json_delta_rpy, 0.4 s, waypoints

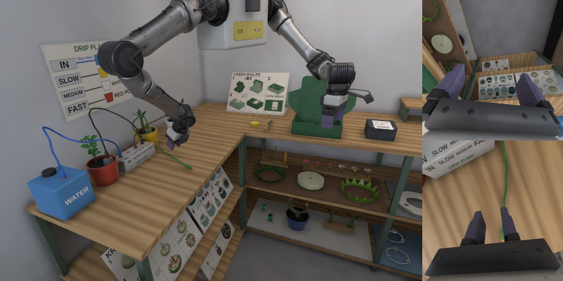R -51 -370 112, -54 -5 -84, -8 100 0, 30. L 478 -10 221, 0 0 -100, 0 -100 0, 94. Camera 755 -915 551, -66 63 -41, 71 70 -6

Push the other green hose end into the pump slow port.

{"right": {"position": {"x": 46.4, "y": 17.4, "z": -30.3}, "rotation": {"roll": 2.5, "pitch": -26.2, "yaw": -6.8}}, "left": {"position": {"x": -0.4, "y": 0.0, "z": -0.1}, "rotation": {"roll": 0.0, "pitch": 0.0, "yaw": 0.1}}}
